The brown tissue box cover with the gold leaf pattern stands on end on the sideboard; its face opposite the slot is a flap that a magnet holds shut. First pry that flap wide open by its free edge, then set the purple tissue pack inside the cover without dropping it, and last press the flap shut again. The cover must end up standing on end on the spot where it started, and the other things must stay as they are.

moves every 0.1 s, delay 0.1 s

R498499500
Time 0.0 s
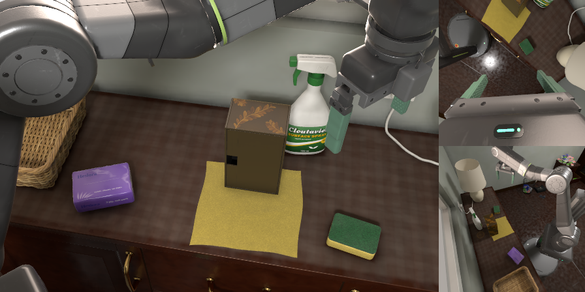C549 R546614357500600500583500556110e455564338

R496501501500501499500
R493503502500503496500
R486506503500506493500
R480510505501509489500
R477513506502511486500
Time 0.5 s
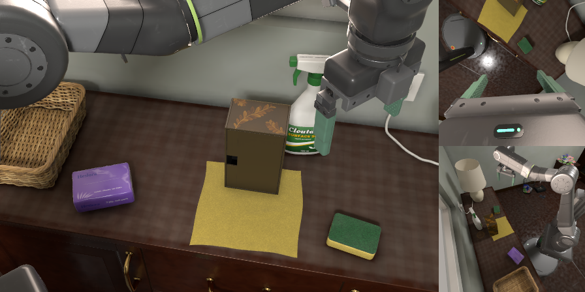C549 R543615358505600500585496552110e449560337

R476515507504511485500
R477516508505510485500
R478517508507509484500
R479518509509508484500
R479519509510507485500
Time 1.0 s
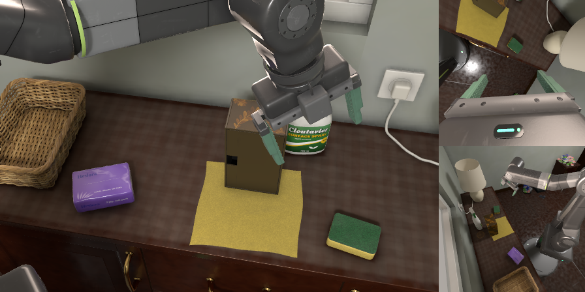C549 R531625362535594505588465532110e427550331

R481521510512506487500
R482522510514505487500
R482523510515504489500
R482524511516503491500
R484525511518503493500
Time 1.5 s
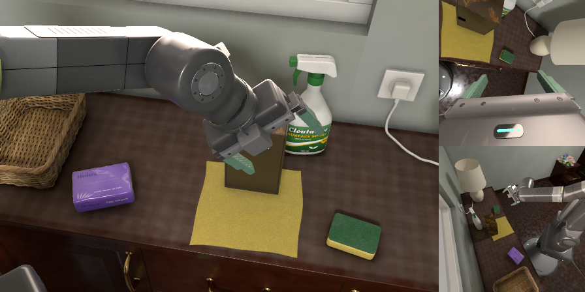C549 R521637368556580522580440511110e414546325

R485525511519503495500
R488521510516502497500
R491514507511500499500
R494510504507500500500
R495509503506500500500
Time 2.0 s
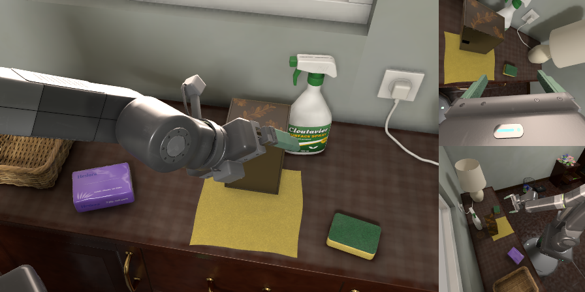C549 R516648372563567539575435491110e414546326

R496509502506501500500
R495509502506501501500e503499499
R494510503506500501500e504499497
R494509505508499502500
R495510505509498503500e510499492
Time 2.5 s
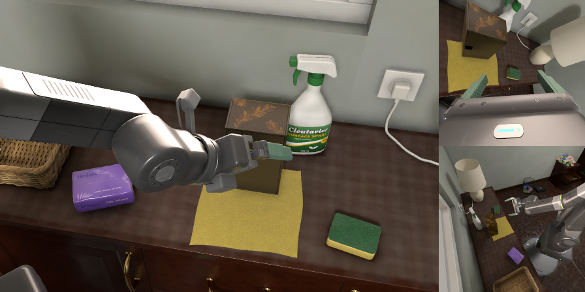C549 R513653374564563544575436483110e417547328

R495509505509497503500e523499509
R491514509510497504500e527497513
R493518508511499504500e523504512
R494519507514501504500e525510512
R493522508517501506500e532513514
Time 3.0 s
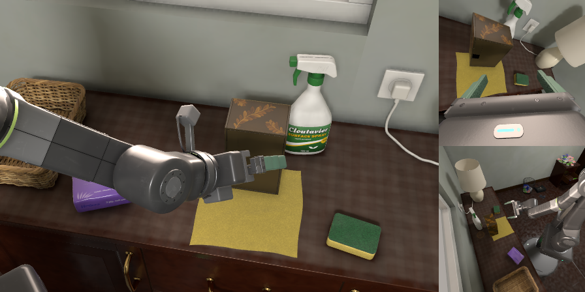C549 R512659377560559554578443475110e425549331

R494523509518501507500e537516516
R495524508518501508500e539519516
R496523507517501509500e540521515
R496522507517501509500e540523514
R496521507516501509500e539525513
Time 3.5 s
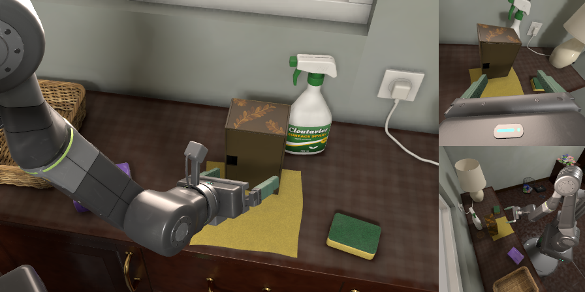C549 R509672381554546570584468456110e444558339

R497520506515501509500e536525511
R498517506513501508500e531524509
R498514505511500507500e534510435
R498512504510500505500e523520506
R498511504509502504500e530507434
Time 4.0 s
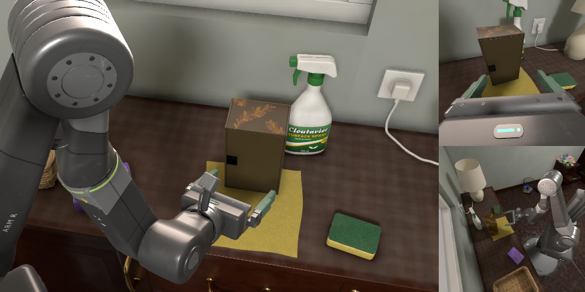C549 R509681384548536580587492451110e462570343

R498509504506501503500e523501431
R499504502505500503500e520496426
R499505502e517496431
Re514495434
Re514495434
Re514495434
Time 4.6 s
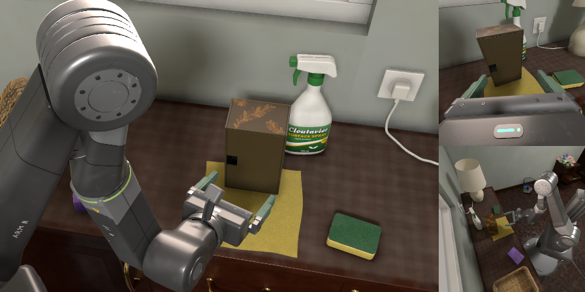C549 R509683384546533582587498452110e467575343

Re515495434
Re515495434
Re515495434
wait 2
R500504505502501500500
R502504506503500498500
R506508512505500497500
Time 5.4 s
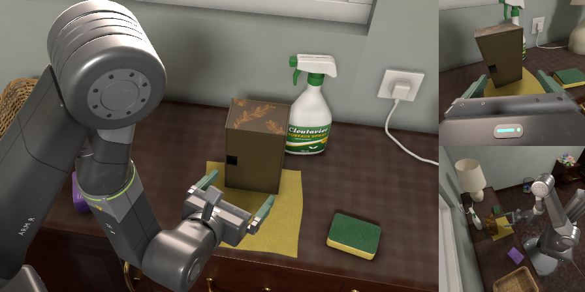C549 R509685386548530582586500449110e468577346

R509510516506500496500
R510510518506500496500
R510509518506500497500
R509507518504500498500
R508505518
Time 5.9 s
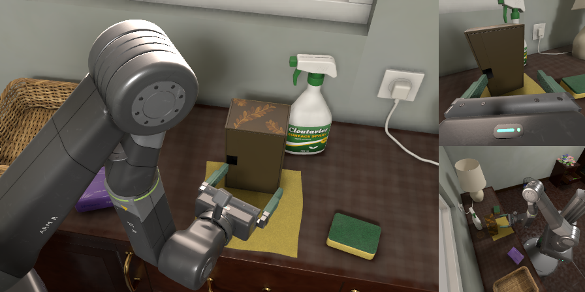C549 R514690394550519585586500449110e475589354

R509503516500502499500
R509503515500503500500
R507503512500506500500
R506502509500510500500
R503501503500513500500
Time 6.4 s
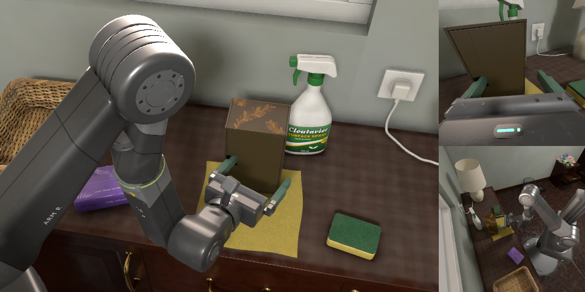C549 R519692402554517583584500446110e474592362

R500501497500515500500
R497500492500517500500
R496499490500518500500
R495499490500517500500
R494500489499517500500
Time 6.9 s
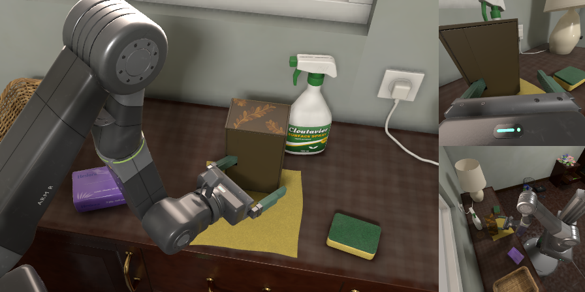C549 R519693400576517562563501423110e465592374

R493500489499517500500
R493499490500518499500
R493499490500518499500
R492500491500517500500
R492500491500514500500
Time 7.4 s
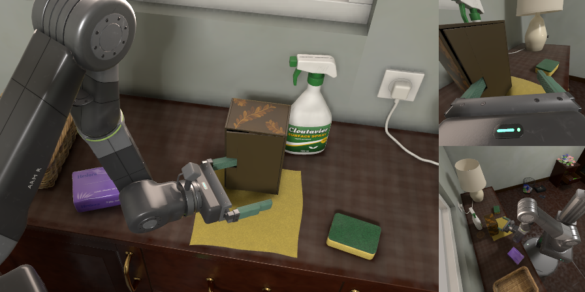C549 R516693394592517535536500407110e454591384

R493499490500511500500
R495499489500507500500
R496499489
R496500490500501500500
R496499492
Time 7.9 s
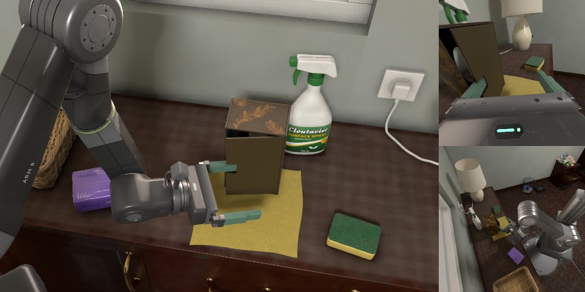C549 R513693389596517522523500403110e449590386

hold
hold
hold
R502500495500499501500
R504499490499497502500
R508498484498494504500
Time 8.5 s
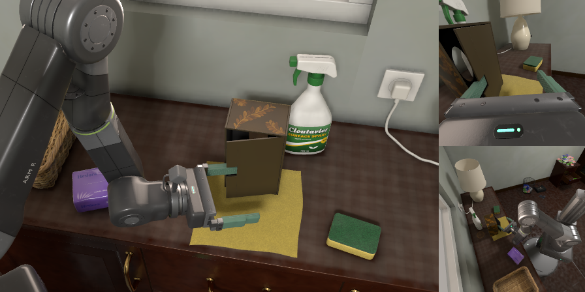C549 R513693387596518522523500403110e450590386

R511498481498490507500
R515497480497488510500
R518496481496487511500
R521496484495486511500
R523496487494486511500
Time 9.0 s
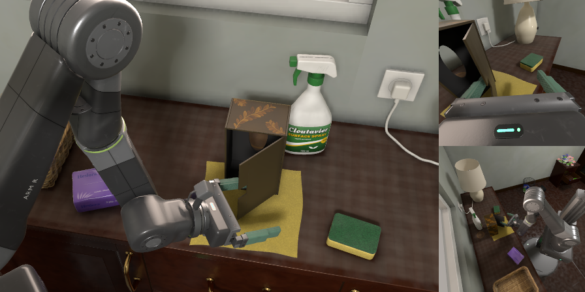C549 R519692379588530536538500407110e459581368

R526495491494485509500
R529495495495484507500
R532495499497484505500
R532495503498484503500
R529495507499485501500
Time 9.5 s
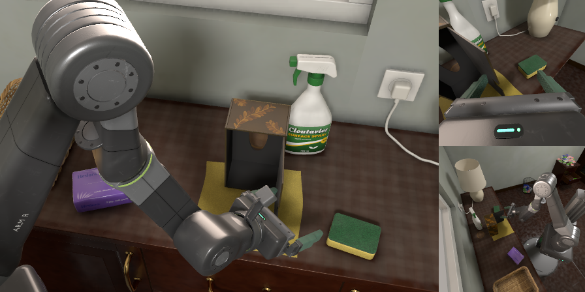C549 R535690374567548556564500423110e466575345

R524496509500487500500
R516497509500491500500
R509498507500494500500
R503498504
hold
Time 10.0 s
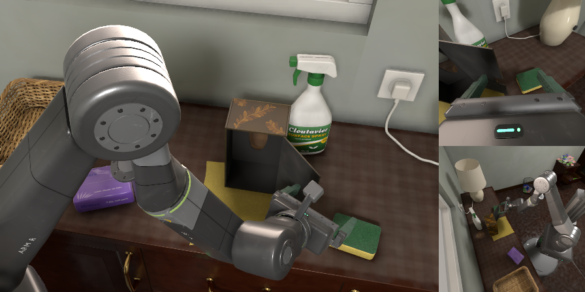C549 R547689377554550567578500437110e473578337

R499499501
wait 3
R498499501
R497499501
hold
hold
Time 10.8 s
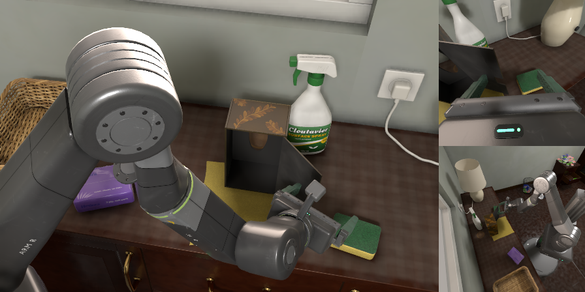C549 R547689378554550568578500438110e473578337

hold
R498497495
R497495490499501500500
R495494485498504502500
R492495483496507504500
R488496486493509506500
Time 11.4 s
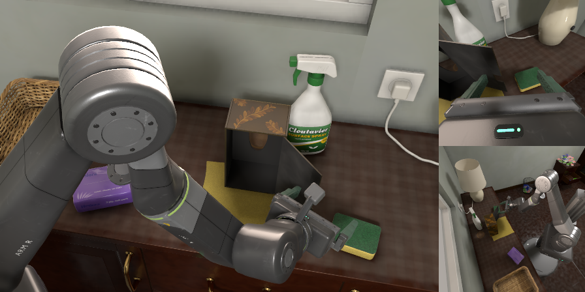C549 R546687374555552566577500436110e472576335

R484498491491511508500
R477499497491512510500
R471499501491512511500
R463499506490511512500
R457500510490510513500
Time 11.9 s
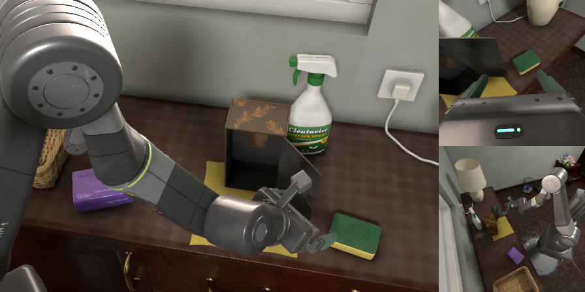C549 R537686370556569546563501422110e459567339

R452500514491508513500
R450501517492506514500
R448501519492505514500
R447502521492504514500
R446502522493503514500
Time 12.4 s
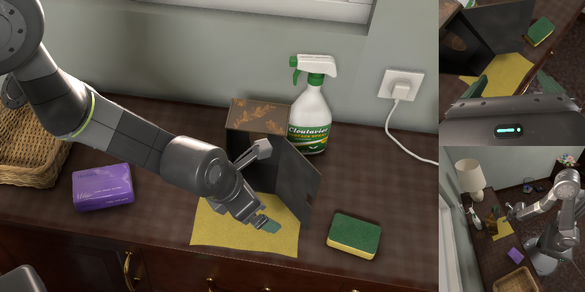C549 R513686377543587526551501414110e440558346

R447502523493502514500
R448501523493502514500
R448502523493502515500
R449502523494502516500
R450502523493502517500
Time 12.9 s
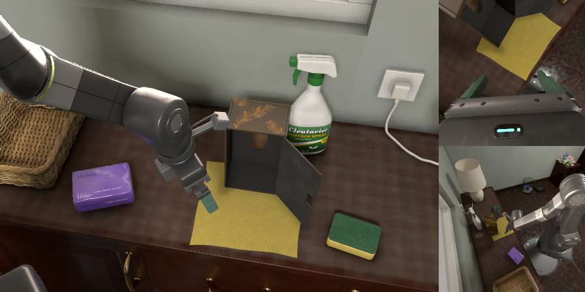C549 R488687388523596514546502411110e428556352

R453502521493503517500
R456502520493504517500
R461502518493504518500
R465502516493504518500
R470503513493504517500
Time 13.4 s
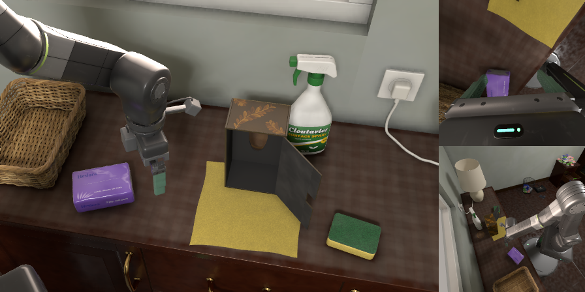C549 R463688399493600501540503408110e424558360

R474502511493505517500
R478502509494505516500
R483502507494505515500
R487502505495505513500
R491502503496505511500
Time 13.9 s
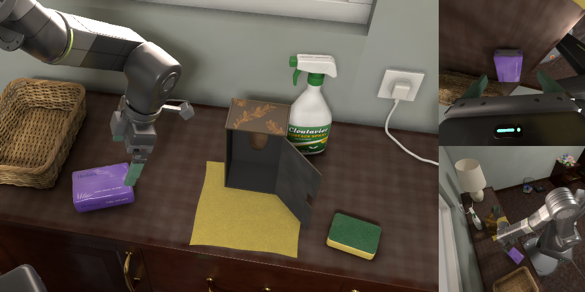C549 R448690406461591490530502405110e429564369

R493501501496504510500
R495500501497503508500
R497500501498502506500
R498500500499501504500
R499500499
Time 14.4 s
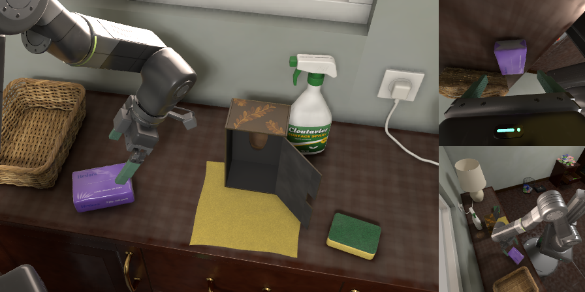C549 R444690407446583487523500403110e434569373

hold
R499500499500501500500
hold
R499500499
R497504499
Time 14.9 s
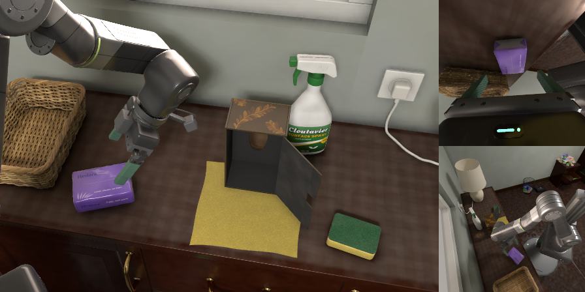C549 R444691407444582487522500402110e434570374

R493509498500500500497
R488517497
R485523496500501500496
R483525496
R484524496
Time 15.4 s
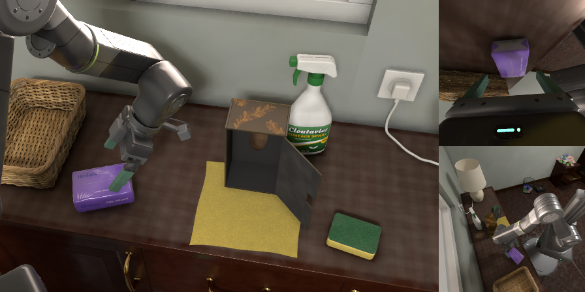C549 R440698406444582488522500402106e434572377

R485521496
R487517496
R491512497
R494508498
hold
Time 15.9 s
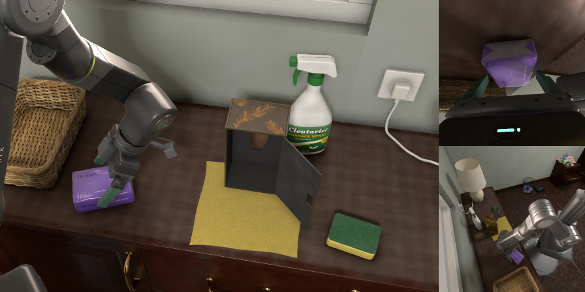C549 R433708405444582488521500402106e434577383

hold
hold
R500499499500500500460
hold
hold
R499500500
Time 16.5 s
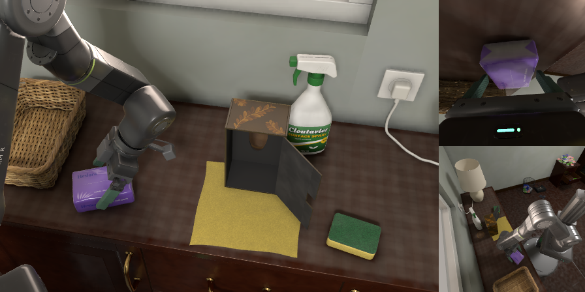C549 R432709404444582488521500402100e434577383

hold
hold
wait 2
R499497499
R499492499
R500485499
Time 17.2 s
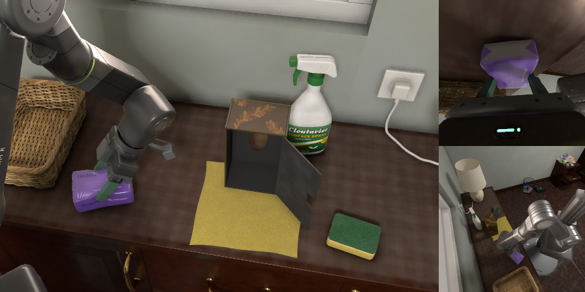C549 R432709405444582488521500402067e434577383

R500477499
R499476499
R499481499
R500489499
R500495499
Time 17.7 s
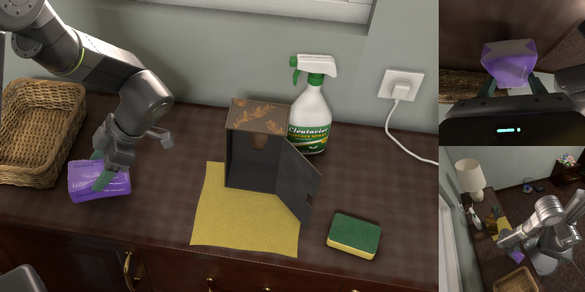C549 R432700405444582488521500402067e431571377

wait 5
R500499499
hold
hold
R500500499
hold
hold
R500499499501499498500
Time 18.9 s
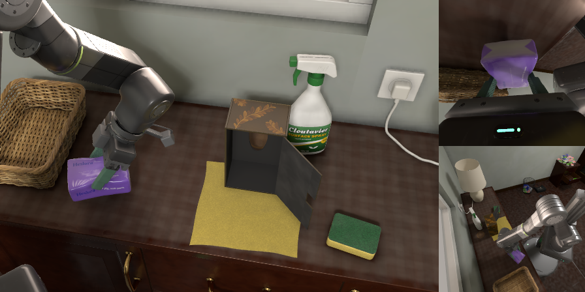C549 R432698404444582488521500402067e431570377

R501498498502497495500
R502497498503494492500
R504496497505492489500
R506496497506490487500
R508496496506489486500
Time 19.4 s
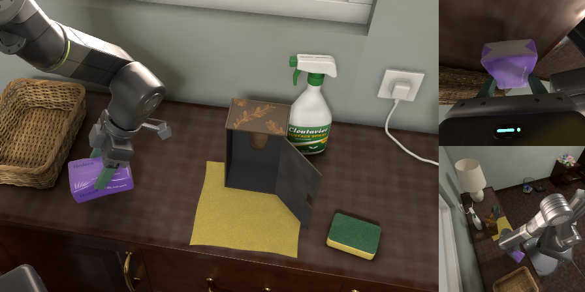C549 R434697404454588488529502404067e426567374

R510496495506489486500
R512495495506489486500
R513495494507489486500
R515495493507489486500
R518495492507489486500
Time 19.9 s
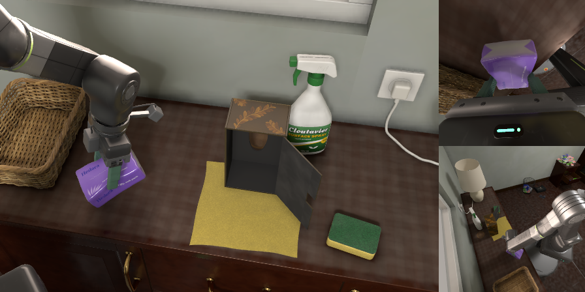C549 R440695401480598492548502413067e418560367

R521495492507489486500
R523495491508489486500
R525494489508489487500
R529494488508489487500
R533494487509490487500
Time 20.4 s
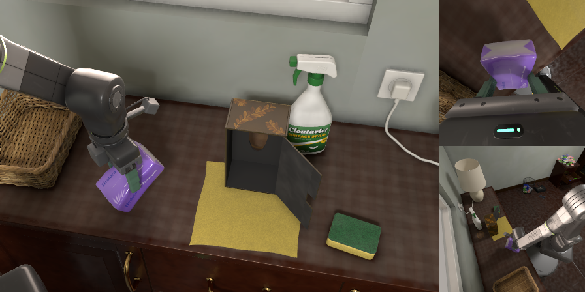C549 R451693397506600504566499425067e416555358

R536495486509490487500
R539494484510490488500
R541494484511490489500
R543494483511491489500
R545495483512492490500
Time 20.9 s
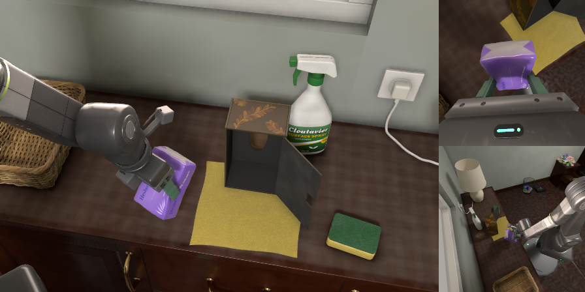C549 R469690390523595521577496437067e422554351

R546494483513491491500
R545493484514490492500
R541494486514490493500
R536495490515490494500
R529496493515489495500
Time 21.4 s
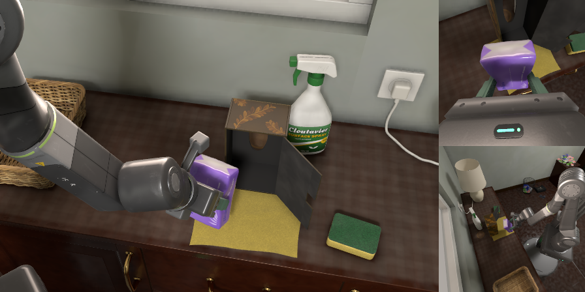C549 R494688381531581550588496452067e441557342

R521496495513489496500
R515496498512489496500
R509497500511490498500
R506498501509490498500
R503498502507491499500
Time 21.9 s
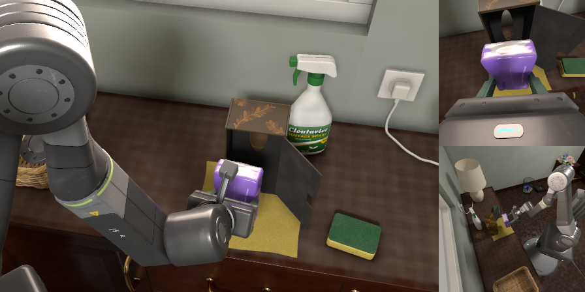C549 R505686379524564573595499470067e458565332

R501498502506493499500
R499498502505495499500
R499499501504496499500
R499499501502498500500
hold
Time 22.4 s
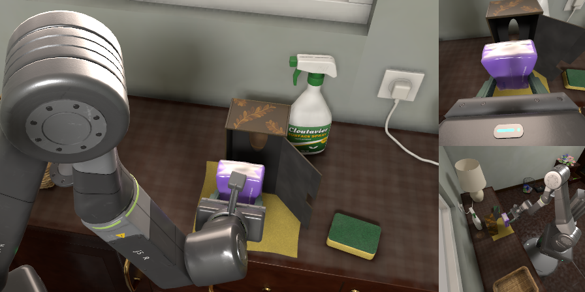C549 R507686380515556581598500482067e465569328

hold
hold
hold
hold
hold
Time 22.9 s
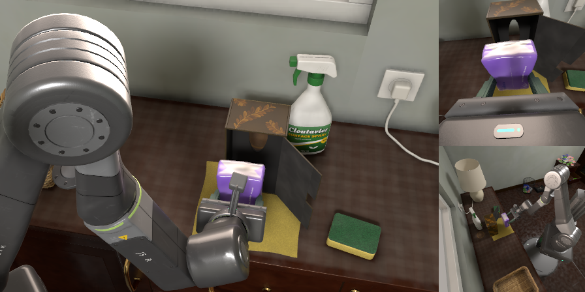C549 R507686380515556582598500482067e465569328

R498499501
hold
hold
hold
R500503504
R502507509501500500500
